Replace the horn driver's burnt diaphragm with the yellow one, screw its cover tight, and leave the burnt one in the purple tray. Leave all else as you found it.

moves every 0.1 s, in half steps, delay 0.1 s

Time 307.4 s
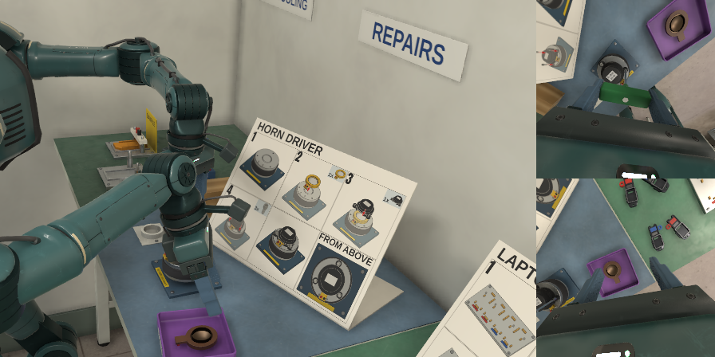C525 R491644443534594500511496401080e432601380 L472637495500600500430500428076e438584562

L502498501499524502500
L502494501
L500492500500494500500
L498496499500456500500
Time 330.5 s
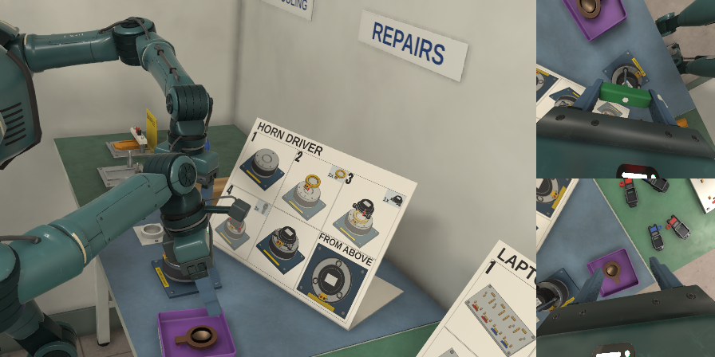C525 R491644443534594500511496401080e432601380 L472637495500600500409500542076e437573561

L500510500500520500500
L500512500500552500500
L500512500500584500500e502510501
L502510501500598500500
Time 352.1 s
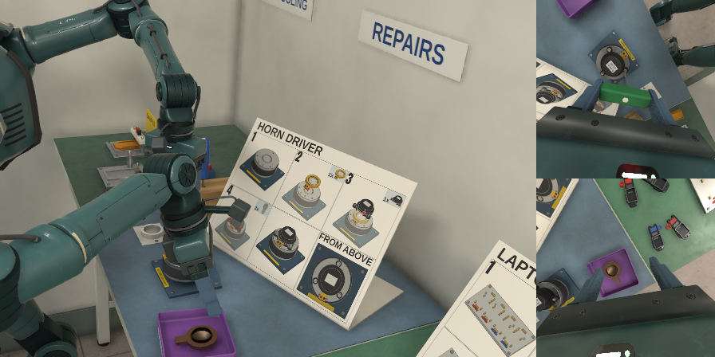C525 R491644443534594500511496401080e432601380 L465637510500600500410500543076e431561573

L502510501500520500500
L502512501500554500500
L502512501500588500500
L502512501500604500500e506522508
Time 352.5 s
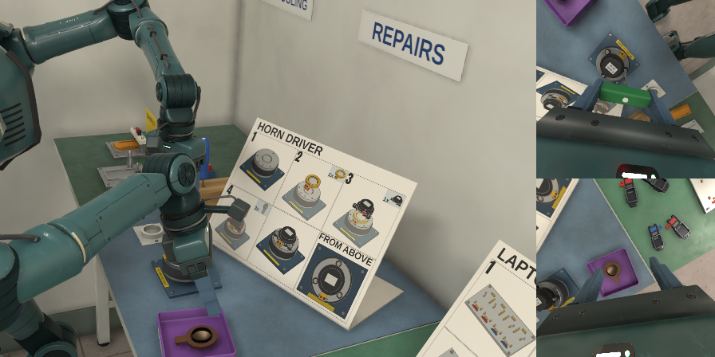C525 R491644443534594500511496401080e432601380 L465637509500600500425500566076e432564574

L502512501500608500500e504518506
L502512501500610500500e504520508
L502510501500610500500e504522508
L502510501500608500500e504522508
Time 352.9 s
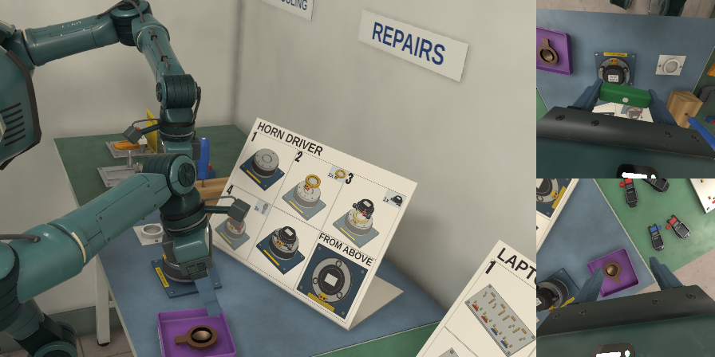C525 R491644443534594500511496401080e432601380 L465637509500600500494500600076e433567575

L502510501500608500500e504522506
L500510500500608500500e504522506
L500510500500608500500e505522504
L500510500500610500500e502518507
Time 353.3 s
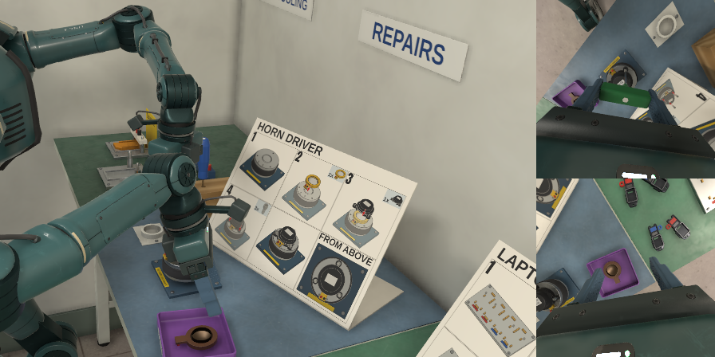C525 R491644443534594500511496401080e432600380 L466637509500600500566500575076e434571576

L500510500500610500500e502520505
L500510500500608500500e503520503
L500510500500608500500e503518503
L500510500498610499500e501512504
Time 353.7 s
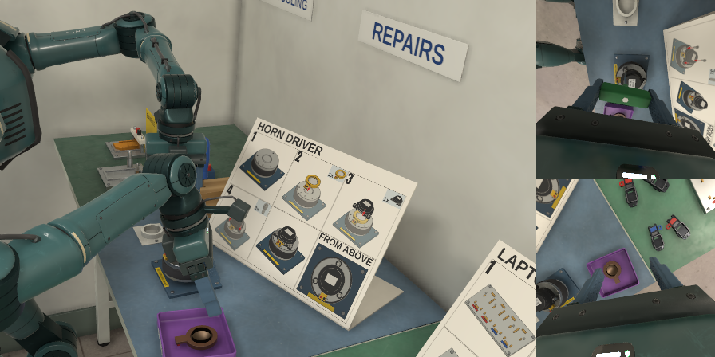C525 R491644443534594500511496401080e432600380 L465637509500600500600500505076e434574577

L499510502498610499500
L500510500500608500500
L500510500501608498500
L499510502500610500500e501512504
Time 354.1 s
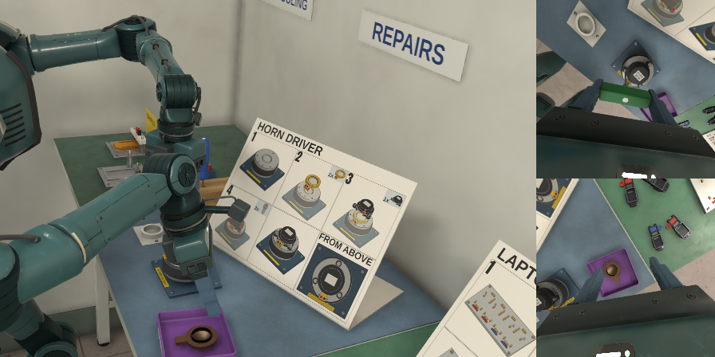C525 R491644443534594500511496401080e432601380 L465637509500600500574500432076e434577577

L499510502498610499500e501510504
L499510502498608499500e501512504
L499510502500608500500e501514503
L499510502500608500500e501516503
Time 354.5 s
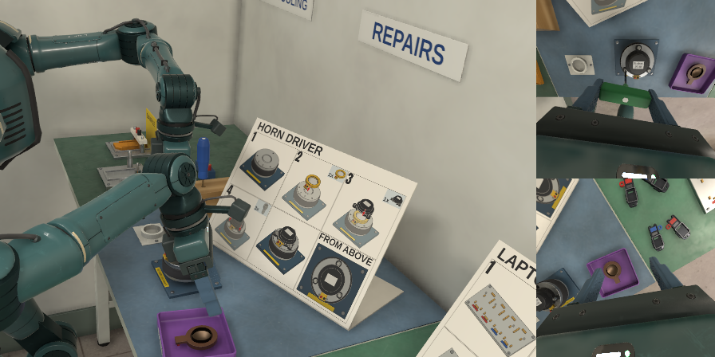C525 R491644443534594500511496401080e432600380 L465637509500600500503500400076e435578578

L501510503500608500500e502516501
L501510503500610500500e502514501
L501508503500602500500e502512501
L501504503500564500500e499504502
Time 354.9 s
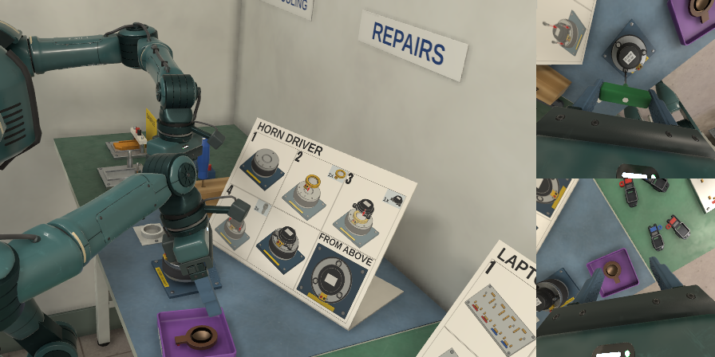C525 R491644443534594500511496401080e432600380 L465637509500600500431500428076e435580578

L501498503500524500500
L499496502
L500494500501494498500
L500494500500456500500
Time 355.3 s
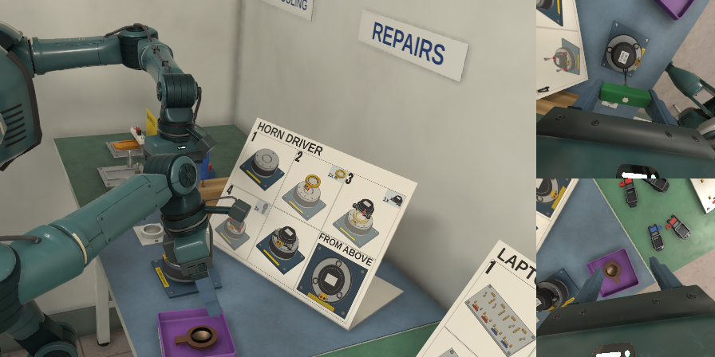C525 R491644443534594500511496401080e432601380 L465637509500600500419500442076e435580578

L500496500502416501500
L500500500502396501500e498486499
L499500497500392500500
L499500497500392500500
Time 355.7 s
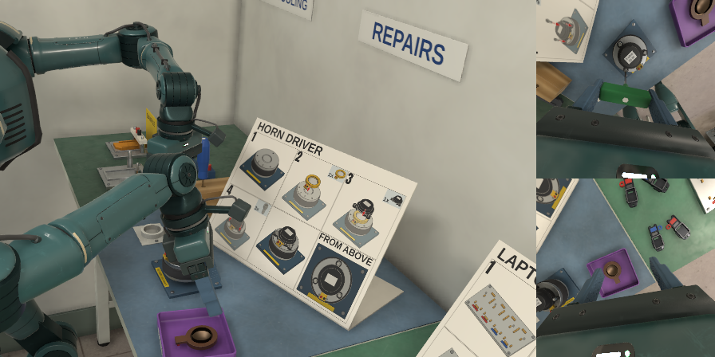C525 R491644443534594500511496401080e432601380 L465636509500600500467500406076e434578578

L501500498500392500500e497488501
L503500499500392500500
L501498498500392500500
L500500500499390502500e498488499
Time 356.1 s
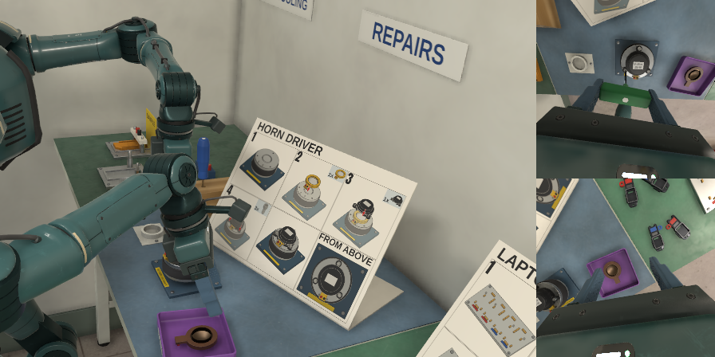C525 R491644443534594500511496401080e432601380 L465636509500600500545500411076e434576578

L502500501500390500500
L502500501500392500500
L500500500500392500500e499488497
L502500501499392502500
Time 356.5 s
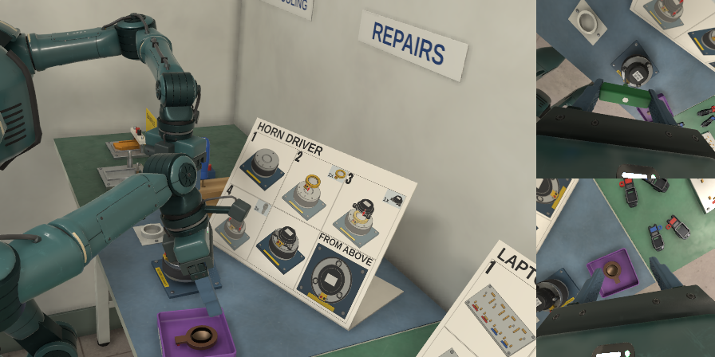C525 R491644443534594500511496401080e432600380 L465636509500600500596500471076e434573577

L502500501499392502500e498482495
L502500501500392500500
L500498500500392500500
L500500500500392500500
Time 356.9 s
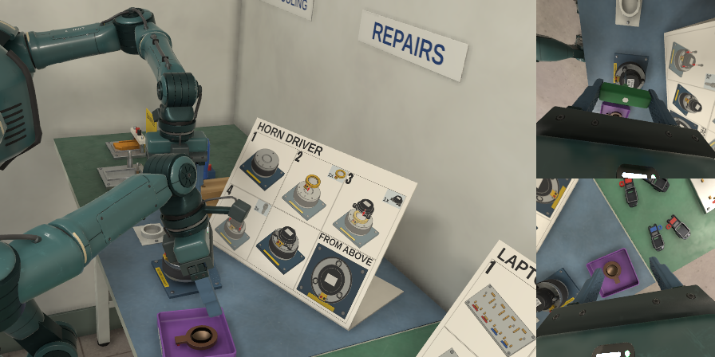C525 R491644443534594500511496401080e432601380 L466636509501600500587500549076e433570576

L499500502501392503500e498484495
L499500502499392502500
L500500500500392500500e496478494
L499500502500392500500
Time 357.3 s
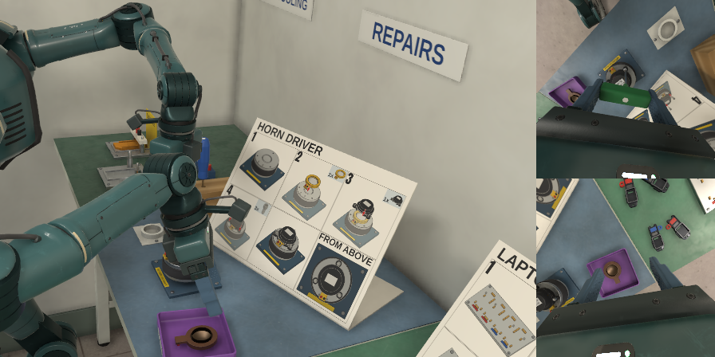C525 R491644443534594500511496401080e432600380 L466636509500600500526500597076e433567575

L500498500500390500500
L497498501500392500500e494478492
L497500501500392500500
L500500500500392500500
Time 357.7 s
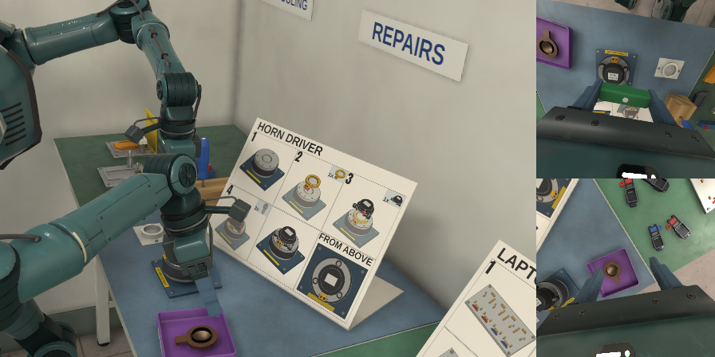C525 R491644443534594500511496401080e432601380 L465636510500600500448500585076e432562574

L500500500499398502500e495480490
L500500500500436500500
L500504500500476500500
L500506500
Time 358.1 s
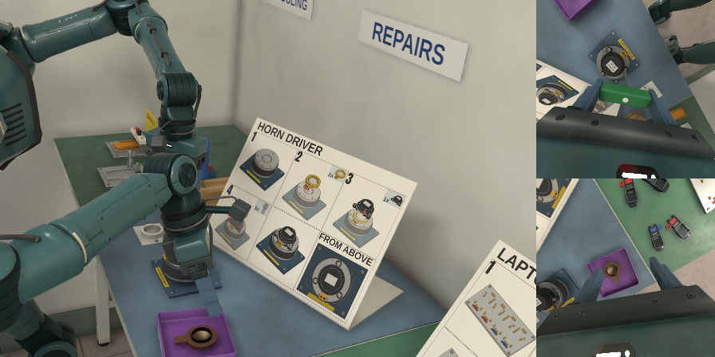C525 R491644443534594500511496401080e432600380 L465636510500600500409500542076e431559573

L500508500
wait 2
L498506499
L498502499
L496502499
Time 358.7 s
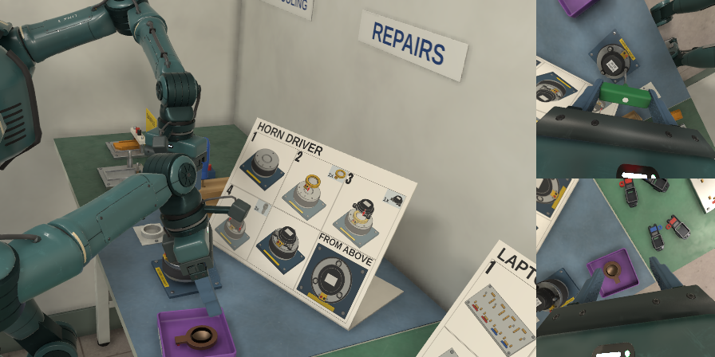C525 R491644443534594500511496401080e432600380 L465636510500600500409500541076e431559573

hold
L495504496
hold
L499504497
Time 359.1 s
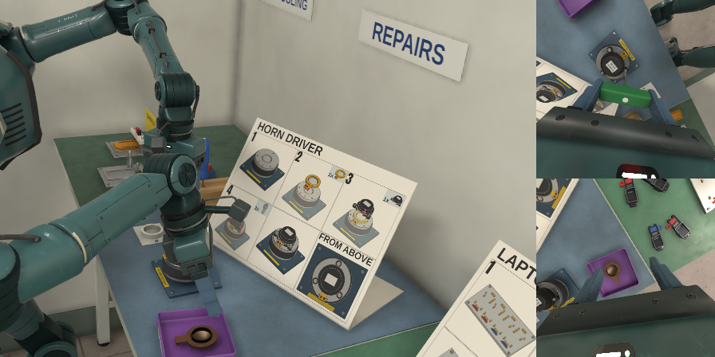C525 R491644443534594500511496401080e432600380 L465636509501600501409500542076e431559572

L500506500
hold
L501508503
hold
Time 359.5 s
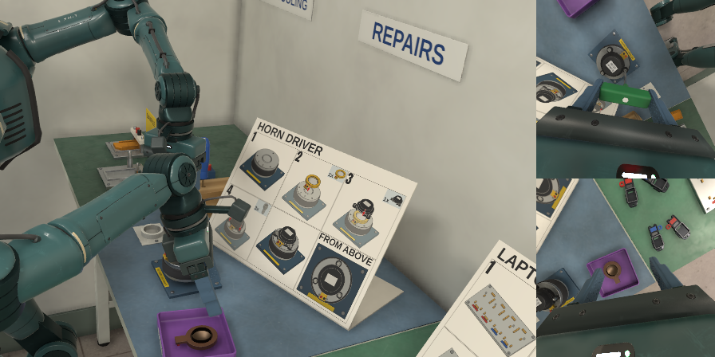C525 R491644443534594500511496401080e432600380 L465637509500600500409500542076e431560573

hold
hold
L500508500500506500500
L500510500500520500500
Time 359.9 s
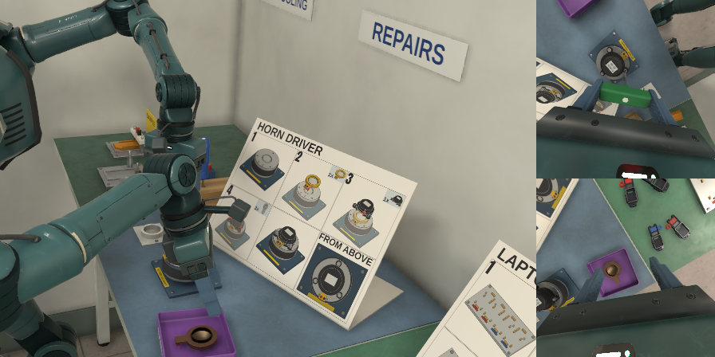C525 R491644443534594500511496401080e432600380 L465637509500600500410500543076e431560573

L502512501500554500500
L502512501500588500500e507522505
L502512501500606500500e506522506
L502512501500608500500e506524506
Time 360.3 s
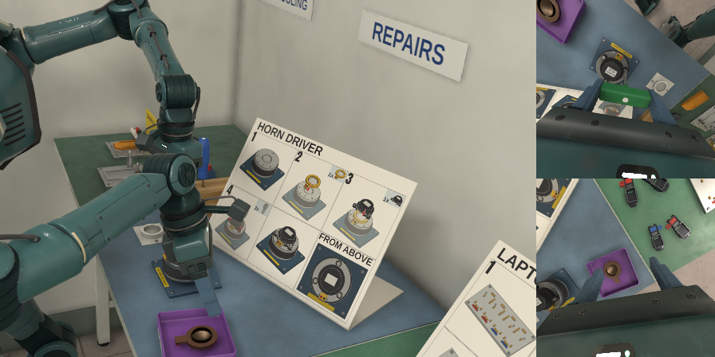C525 R491644443534594500511496401080e432601380 L465637509500600500446500584076e432563574

L502512501500608500500e506524506
L502512501500608500500e506526506
L503510499500610500500e506526506
L503510499500608500500e506526506
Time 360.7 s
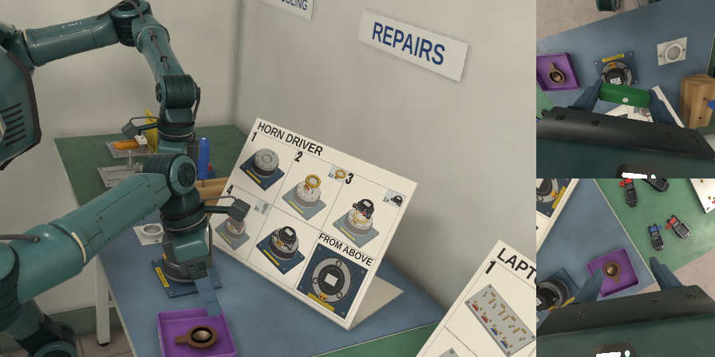C525 R491644443534594500511496401080e432601380 L465637509500600501522499598076e433567575

L503510499498608499500e504522508
L500510500498608499500e502516507
L501510498498610499500
L501510498498608499500
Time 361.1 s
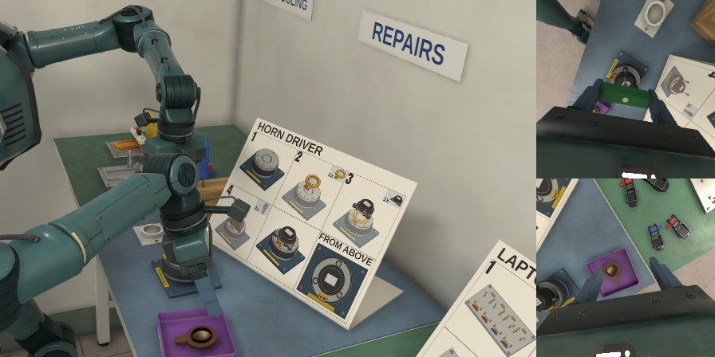C525 R491644443534594500511496401080e432601380 L465637509500600500585499553076e434570576

L501510498498608499500e502518507
L501510498498610499500e502516505
L501510498498610499500e503518503
L500510500498608499500e502518505
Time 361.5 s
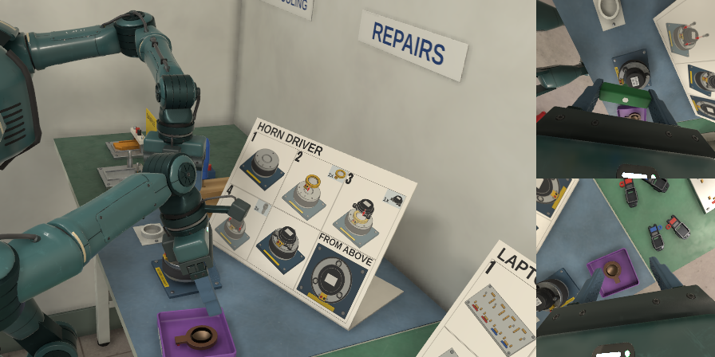C525 R491644443534594500511496401080e432600380 L465637509500600500597500476076e434573577

L498510499498608499500e503520503
L498510499498608499500e503520503
L500510500499610502500e501514503
L500510500499610502500
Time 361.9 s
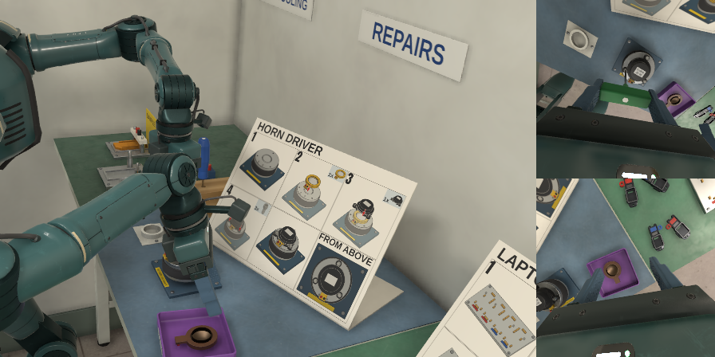C525 R491644443534594500511496401080e432600380 L465637509500600500551500414076e434576577

L497510501500608500500
L499510502498608499500
L499510502499608502500e501514504
L499510502499608502500e503512499
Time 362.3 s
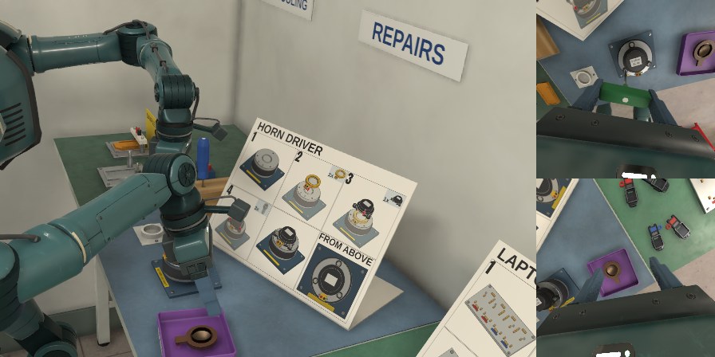C525 R491644443534594500511496401080e432600380 L465637509500600500475500403076e435578578

L499510502500610500500e503512499
L499510502499602502500e499508502
L501504503499564502500e499504502
L499498502
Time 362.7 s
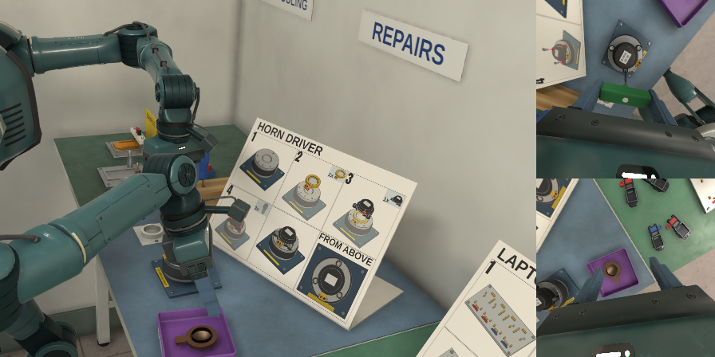C525 R491644443534594500511496401080e432601380 L465637509500600500420500440076e434579578

L500496500500506500500
L500494500500494500500
L500494500502456501500
L500496500502414501500
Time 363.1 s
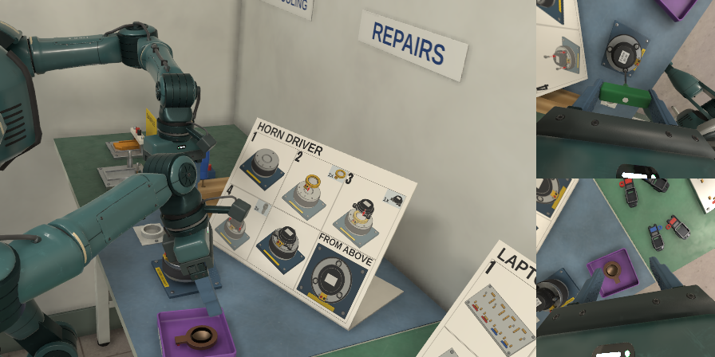C525 R491644443534594500511496401080e432601380 L465636509500600500428500431076e435579578

L501498498500396500500e497488501
L501500498500392500500
L500500500500392500500
L501500498500392500500e498486499
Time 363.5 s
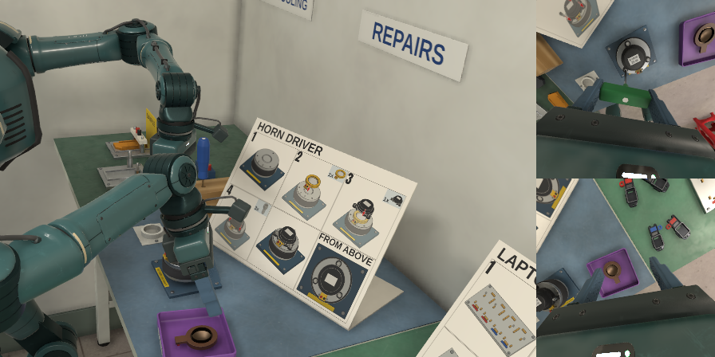C525 R491644443534594500511496401080e432601380 L465636509500600500498500400076e434577578

L501500498500392500500
L501500498500390500500
L502500501500390500500e498490499
L502498501500392500500
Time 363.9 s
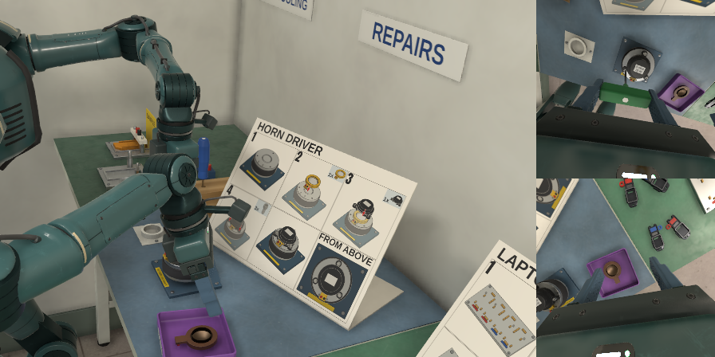C525 R491644443534594500511496401080e432601380 L465636509500600500571500429076e434575577

L500498500499392502500e499488496
L500500500499392502500
L502500501500392500500e498482495
L502500501500392500500
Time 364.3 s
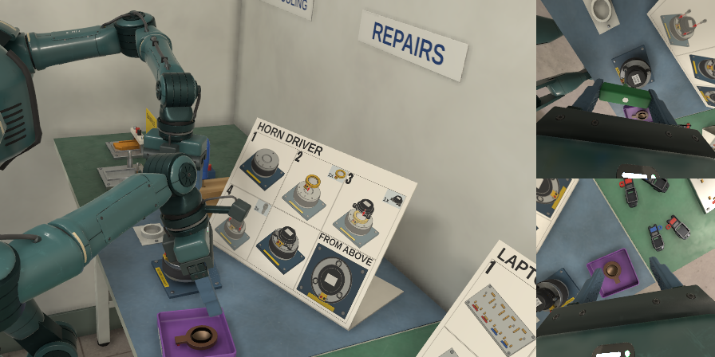C525 R491644443534594500511496401080e432601380 L465636509500600500600500501076e434572577

L500500500500390500500
L500500500500392500500e498484495
L499500502499392502500
L500498500499392502500e496478494
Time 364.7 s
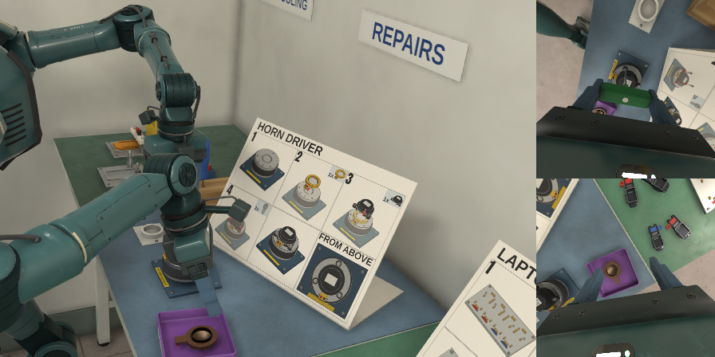C525 R491644443534594500511496401080e432601380 L465636509500600500568500573076e433569576

L501500503500390500500
L500500500500392500500
L499500502499392502500e496482492
L499498502499392502500
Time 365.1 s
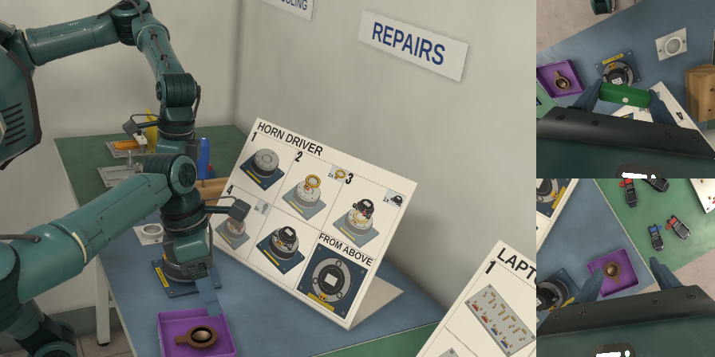C525 R491644443534594500511496401080e432601380 L466636509500600500494500600076e432564575

L499500502500392500500
L498500499502392501500e493474489
L498500499500390500500
L500498500500398500500
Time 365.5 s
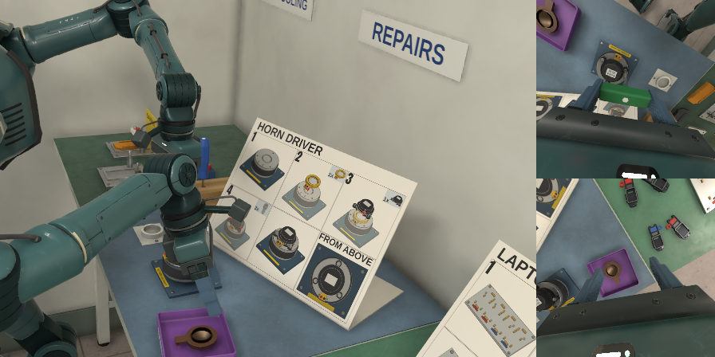C525 R491644443534594500511496401080e432600380 L465636509500600500424500565076e431559573

L499502502500436500500
L500504500
L498506499500496500500
L498508499
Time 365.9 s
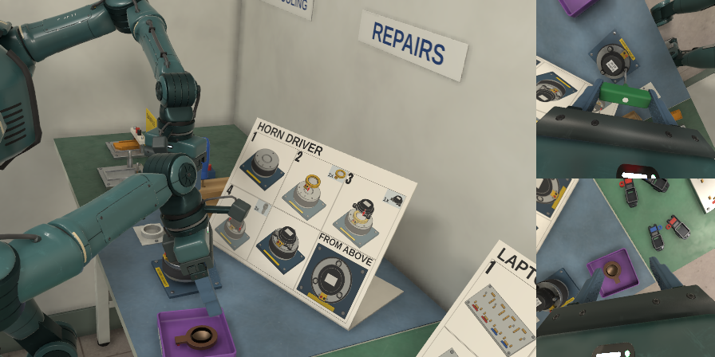C525 R491644443534594500511496401080e432600380 L465636510500600501409500541076e431558572

L500510500
hold
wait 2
L498506499
L498504499
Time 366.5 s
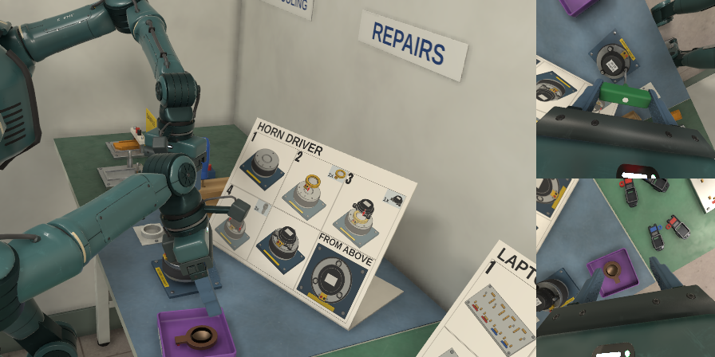C525 R491644443534594500511496401080e432600380 L465636510500600500409500540076e431558572

L497502497
L495502496
L495504496
L497504497
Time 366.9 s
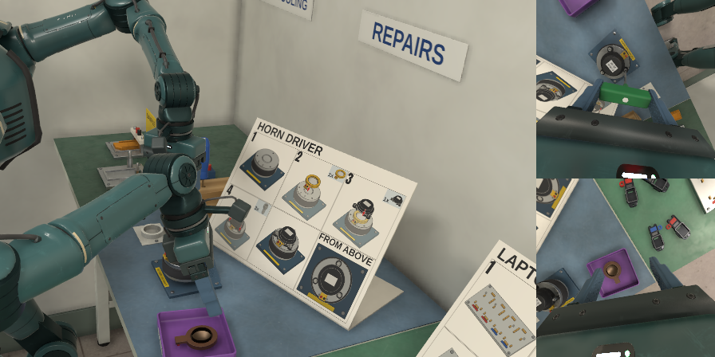C525 R491644443534594500511496401080e432600380 L465636509501600501409500540076e431558572

hold
L498506499
L500508500
L502508501
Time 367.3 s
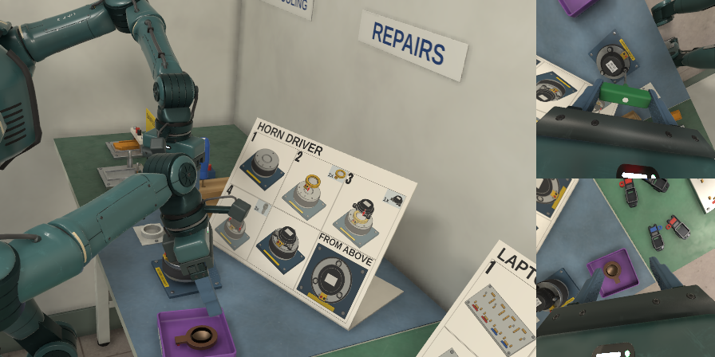C525 R491644443534594500511496401080e432600380 L465637509501600501409500541076e431558572

hold
L500508500
hold
hold
L500508500499508502500
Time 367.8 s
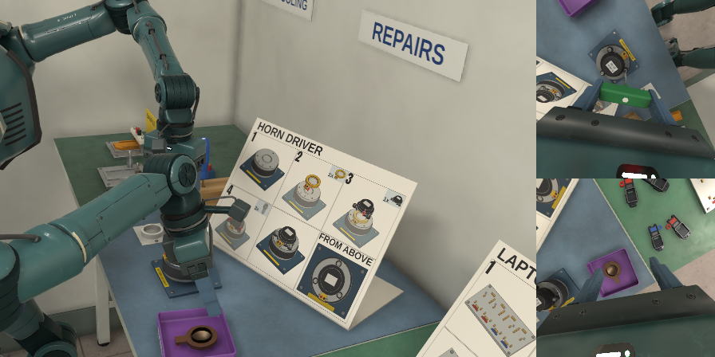C525 R491644443534594500511496401080e432600380 L465637509501600501409500541076e431559572

L500510500499520502500
L500512500499552502500e503512503
L502512501500584500500e504516508
L502512501500602500500e507526511
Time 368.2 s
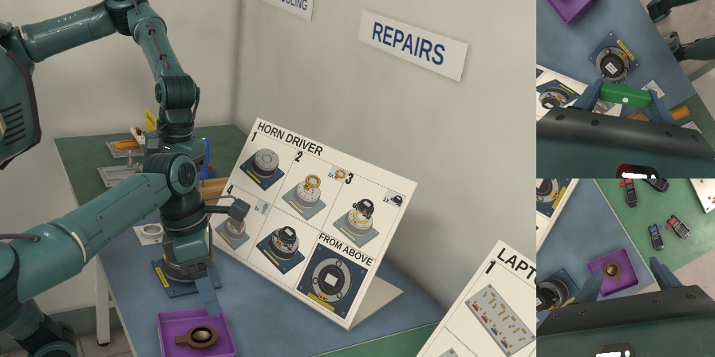C525 R491644443534594500511496401080e432601380 L465637509500600501423500563076e431560572

L502512501497604501500e508530513
L502512501497606501500e507526511
L501512498500606500500
L501512498500606500500
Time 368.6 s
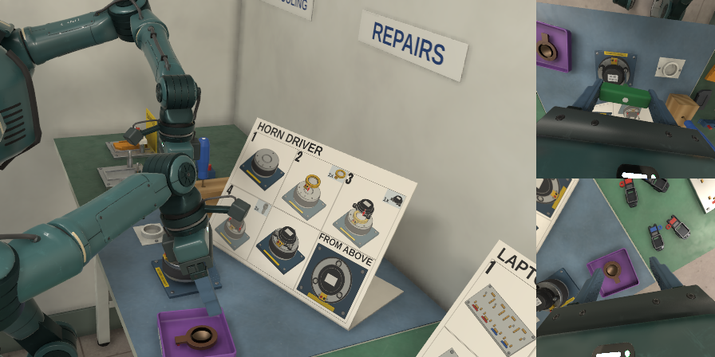C525 R491644443534594500511496401080e432600380 L465637509500600500488500599076e433565574

L501510498498604499500
L500510500497604501500e503520510
L501510498498604499500e502516505
L501510498498606499500e504522506
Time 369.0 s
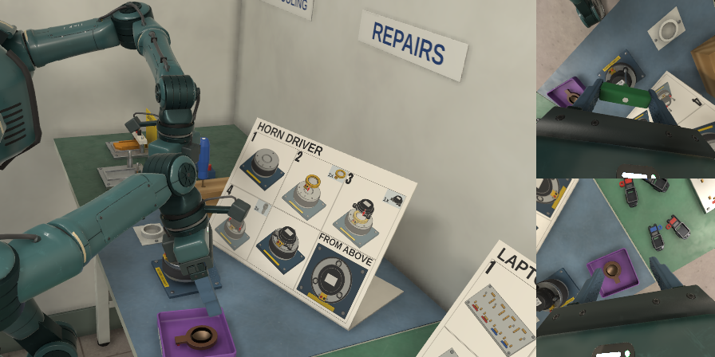C525 R491644443534594500511496401080e432601380 L465637509500600501559499580076e433568575

L501510498498606499500e504522506
L501510498497606501500e504522506
L499510497498604499500e502518505
L499510497498604499500e502518505
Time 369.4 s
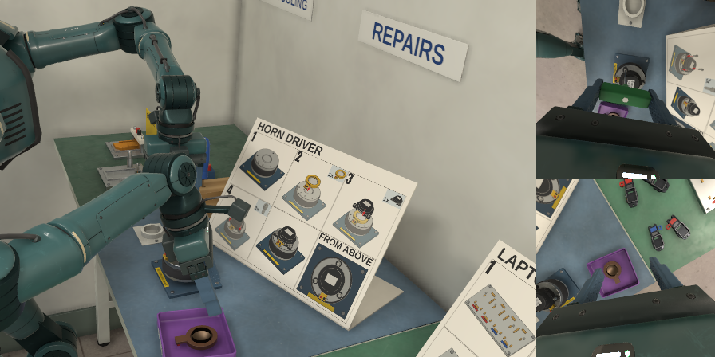C525 R491644443534594500511496401080e432600380 L465637509500600500597500526076e434571576

L498510499497606501500e502518505
L500510500497606501500
L498510499497606501500
L498510499500604500500
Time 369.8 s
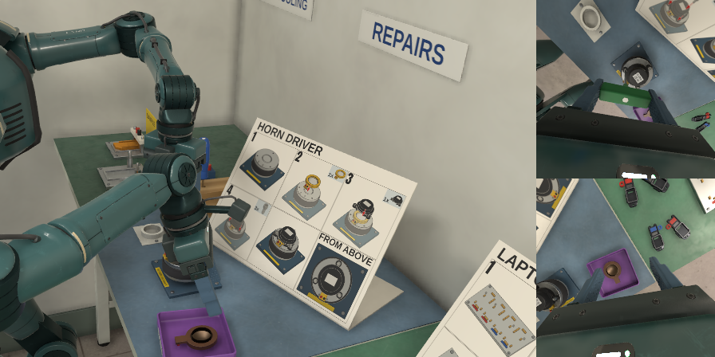C525 R491644443534594500511496401080e432601380 L465637509500600500582500443076e434574577

L498510499500600500500e501512504
L498512499499578502500e501512503
L500514500497554501500e501512503
L500516500497542501500e501512503
